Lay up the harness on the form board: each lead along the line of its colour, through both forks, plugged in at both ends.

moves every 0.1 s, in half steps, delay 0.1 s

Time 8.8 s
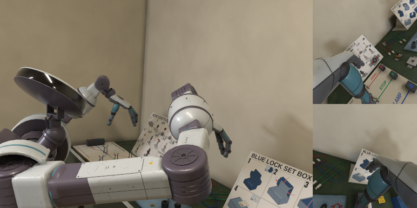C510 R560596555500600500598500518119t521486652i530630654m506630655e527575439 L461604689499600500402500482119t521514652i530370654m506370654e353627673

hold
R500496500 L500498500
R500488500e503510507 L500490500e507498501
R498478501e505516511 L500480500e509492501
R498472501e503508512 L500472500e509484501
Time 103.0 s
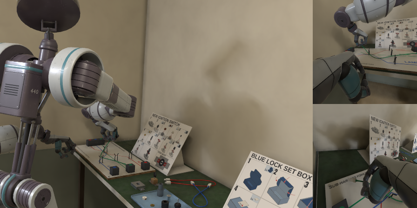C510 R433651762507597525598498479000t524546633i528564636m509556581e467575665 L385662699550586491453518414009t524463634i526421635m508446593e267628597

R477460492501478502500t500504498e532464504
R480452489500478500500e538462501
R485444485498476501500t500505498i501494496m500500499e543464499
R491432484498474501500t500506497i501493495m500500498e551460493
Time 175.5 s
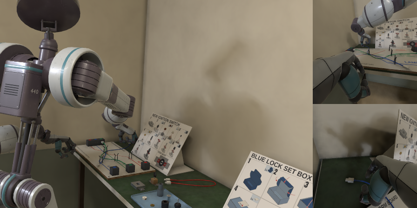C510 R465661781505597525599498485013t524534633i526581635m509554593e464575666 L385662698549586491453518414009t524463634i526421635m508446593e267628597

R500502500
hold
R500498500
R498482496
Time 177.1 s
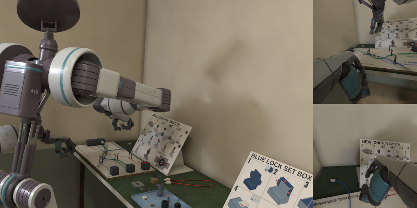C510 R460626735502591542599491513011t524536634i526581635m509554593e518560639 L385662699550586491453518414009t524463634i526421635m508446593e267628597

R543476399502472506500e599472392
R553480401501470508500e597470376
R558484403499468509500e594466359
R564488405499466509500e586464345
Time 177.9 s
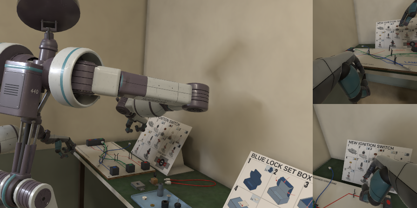C510 R482620696476590537585501553011t524536634i526581635m509554593e552545577 L385662698550586491453518414009t524463634i526421635m508446593e267628597

R575494416494470507500e518462333
R574496414493472505500e504466343
R575494416494474502500e493470353
R572500415494476501500e486474362
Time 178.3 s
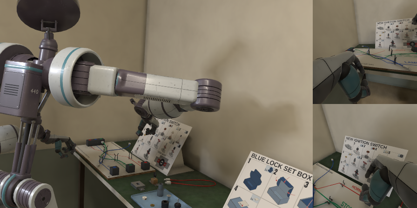C510 R496618677466590527571506570011t524536634i526581635m509554593e553538544 L385662698550586491453518414009t524463634i526421635m508446593e267628597

R573494416493478499500
R573498416492480497500
R572500419491482495500
R565500424492486492500
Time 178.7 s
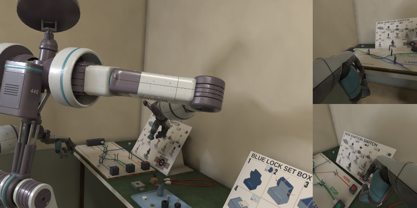C510 R513618656465592515558509581011t524536634i526581635m509554593e547535519 L385662698550586491453518414009t524463634i526421635m508446593e267628597

R557500434493490490500
R541500454494494492500
R527502471496496495500
R513502486
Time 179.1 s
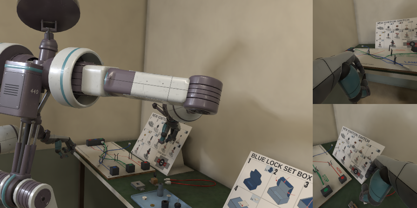C510 R522618645469594511554508584011t524536634i526581635m509554593e542534507 L385662698550586491453518414009t524463634i526421635m508446593e267628597

R505502496
hold
hold
hold
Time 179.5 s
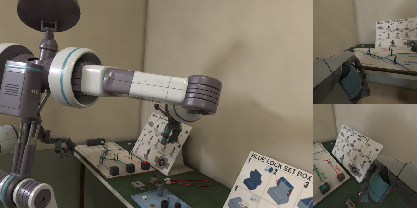C510 R523618644469595510554509584011t524536634i526581635m509554593e542534506 L385662698549586491453518414009t524463634i526421635m508446593e267628597

R489500516501502497500t500501500i500499500 L489506509501496497500
R479504531502506495500t500500499i500498499 L476512519502490495500
R466508552501510493500t501503498i501495498m500500497 L464520527505486491500
R455508567500514489500t500501500i500499500m500500501 L457522532506482493500
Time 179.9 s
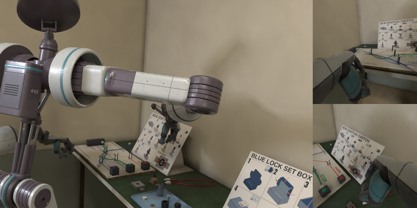C510 R519619651472595512558506582009t524537633i526578634m509555592e546534514 L381664702553585496459522411009t524463634i526421635m508446593e267627594

R443510581499514487500t500502500i500498500m500499500 L464520528504484494500
R438512588501516487500t500499501i500502501m500500502e536510644 L474514520505488496500
R436514589501516487500 L487508510
R433514588500516485500
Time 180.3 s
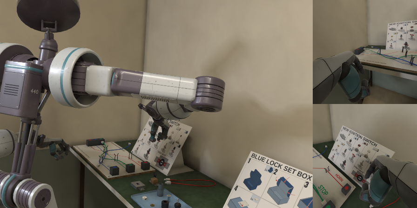C510 R507622669483597515567501574009t524537633i526579635m509554593e553537543 L375667707556583503468525409009t524463634i526421635m508446593e268628589

R432518586498516486500
R431516587496516486500e490522674
R430518585496516486500e476520676
R430518585496516486500e462522671
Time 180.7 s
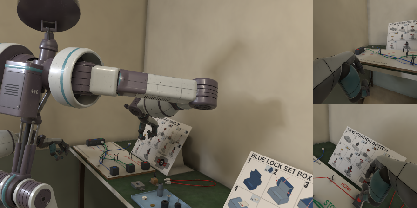C510 R492626690495599514576495565009t524537633i526579635m509554593e552542579 L375667707555583503468525409009t524463634i526421635m508446593e268628589

R427522584494516485500e450528667
R426518582494514485500e438526660
R426522580493514488500e429526648
R426522580493514488500e419526640
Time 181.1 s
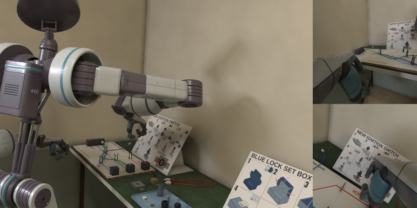C510 R476630707505600509582491556009t524537633i526579635m509554593e540548613 L375667707555583503468525409009t524463634i526421635m508446593e268628589

R426522582493514488500e412526629
R428524581494514487500e407528618
R433526581496516491500e404528605
R436526584497516493500e402528592
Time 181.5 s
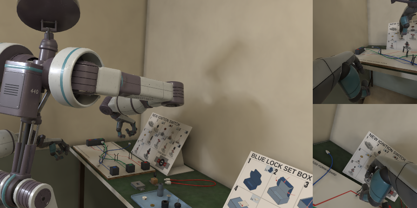C510 R462636725513599503588487546009t524537633i526579635m509554593e520554639 L375667707556583503468525409009t524463634i526421635m508446593e268628589

R445524589500516496500e406528580
R452530590506518498500e409532567
R464530594512518502500e418532553
R478526596519520505500e427530538
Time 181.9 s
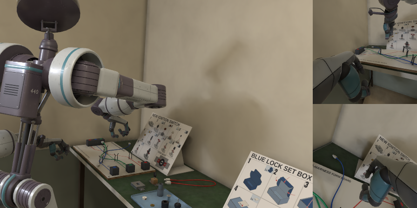C510 R453641746514599505593485533009t524537633i526579635m509554593e500560654 L375667707556583503468525409009t524463634i526421635m508446593e268628589

R498528590525520507500e447530523
R513528581530518509500e467530510
R527526569534516509500e488530497
R537520560537514510500e502526488
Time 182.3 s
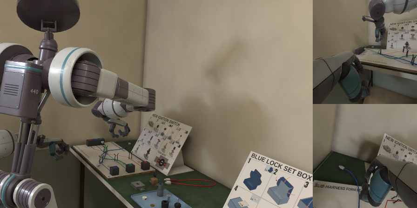C510 R454646761510597521597486519009t524537633i526579635m509554593e491567658 L375667707556583503468525409009t524463634i526421635m508446593e268628589

R540520557537512510500e503526488
R539526555536512508500e500530489
R537532556535510507500e489534494
R533538557533510505500e479536496
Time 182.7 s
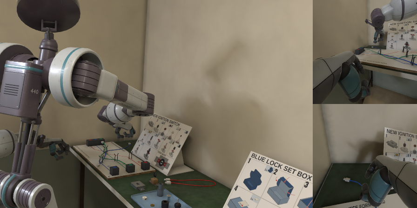C510 R462652775507590544599489506009t524537633i526579635m509554593e489573657 L375667707556583503468525409009t524463634i526421635m508446593e268628589

R528542555530508504500e466536502
R522548547523508503500e459536505
R513540536516504502500e461528506
R507532521
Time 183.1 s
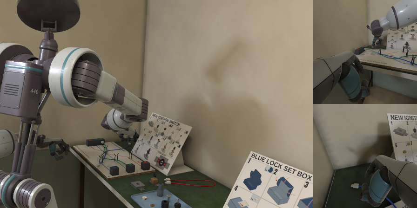C510 R466661786507581558600492499009t524537633i526579635m509554593e480580658 L375667707556583503468525409009t524463634i526421635m508446593e268628589

R507516510
R503506501502500499500
hold
hold
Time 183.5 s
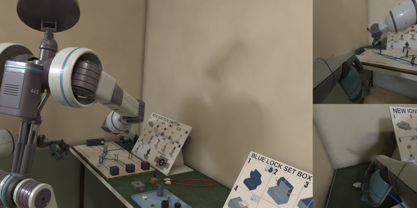C510 R467662787508581559600491499009t524537633i526579635m509554593e478581658 L375667707556583503468525409009t524463634i526421635m508446593e268628589

hold
hold
R502510506500498500500
R502520510
R501524513500498500500
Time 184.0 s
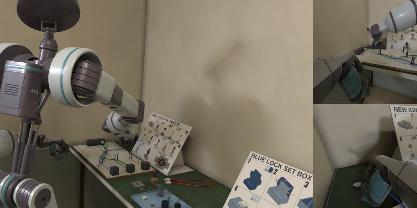C510 R467665788507581558600491500009t524537633i526579635m509554593e476582658 L375667707556583503468525409009t524463634i526421635m508446593e268628589

R499520513502496499500
R500518515
R500516515500498500500
R499514513
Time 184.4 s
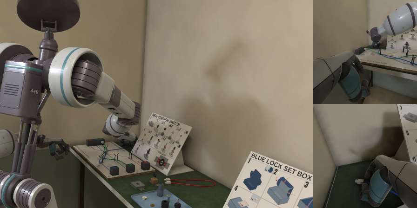C510 R467668792506581559600491502008t525538632i526579635m509554593e471584659 L375667707556583503468525409009t524463634i526421635m508446593e268628589

R498516512
R499514509
hold
Rt498496503
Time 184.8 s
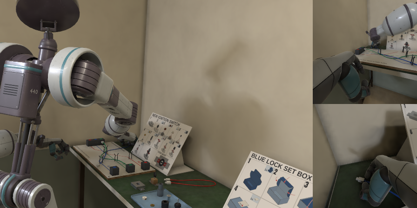C510 R467668793505581559600492503007t525540631i526579635m509554593e469584660 L375667707556583503468525409009t524463634i526421635m508446593e268628589

R502512504t498496504
Rt498495504
Rt498494505
Rt497494505
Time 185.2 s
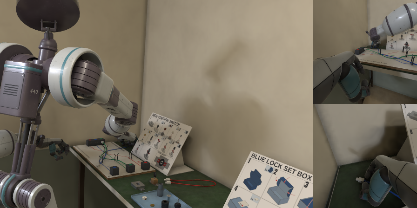C510 R467668793505581559600492503007t525540631i526579635m509554593e469584660 L375667707556583503468525409009t524463634i526421635m508446593e268628589

R502512504t499499503i500498500
R502510504t499502502i500496501
R502510504t499502501i500496500
Rt499502501i500495500
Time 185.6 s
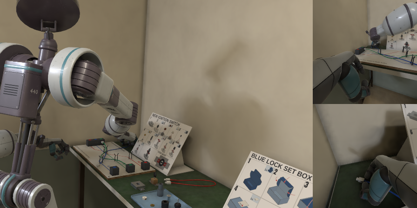C510 R466668793505581559600492503002t525542632i526575635m509554593e469584660 L375667707556583503468525409009t524463634i526421635m508446593e268628589

R503508503i501495500
Ri501495500
Rt499502501i501495500
Ri500495500
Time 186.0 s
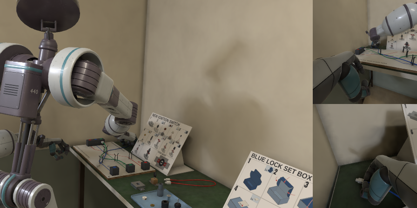C510 R466668793505581559600491502000t525543632i527571636m509554593e468584660 L375667707556583503468525409009t524463634i526421635m508446593e268628589

Rt499499501i500499499
Rt499503499i501496497m500500498
Rt499506498i501493496m500499496
Rt499507498i501492496
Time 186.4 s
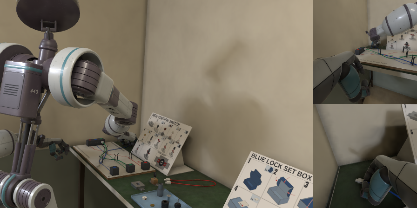C510 R466668793506581559600491502000t525543632i527570636m509554590e468584660 L375667707556583503468525409009t524463634i526421635m508446593e268628589

Rm500500496
Rt499506498i501493496
R503506501t499502499i500498497m500500501
Rt499497500i500505499m500500503
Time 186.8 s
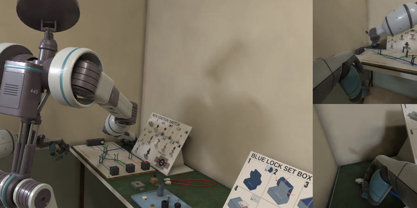C510 R466668793506581559600491502000t525543632i527570636m509554588e468584660 L375667707556583503468525409009t524463634i526421635m508446593e268628589

Rt499494501i499508500
R501504502i499509501m500500503
R501504506t498494502i499505500m500500503
R498504512t499494503i500501500
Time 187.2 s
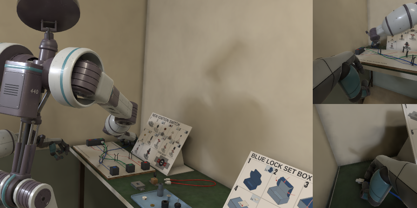C510 R467668794506581559600491502007t525539632i526579635m509554593e468584661 L375667707556583503468525409009t524463634i526421635m508446593e268628589

R498506512500500500500t498495502e477510501
R498508510e478514499
R500510504t499496502e487510499
hold
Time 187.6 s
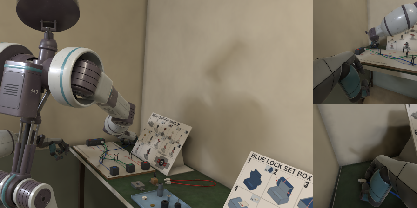C510 R467668796505581559600492503008t524538632i526579635m509554593e465585661 L375667707556583503468525409009t524463634i526421635m508446593e268628589

Rt499496503
hold
hold
R499508503t499500502i500497500
Rt499503501i500495500
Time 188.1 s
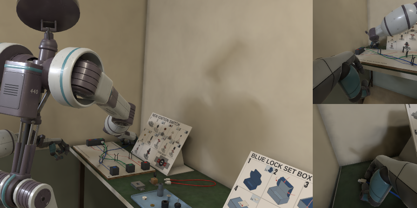C510 R467668796505581559600492503008t524538632i526579635m509554593e465586661 L375667707556583503468525409009t524463634i526421635m508446593e268628589

Rt500503501i501495500e490510498
Rt500502501i501495500
Rt500502501i501495500
Rt499499500i500498499
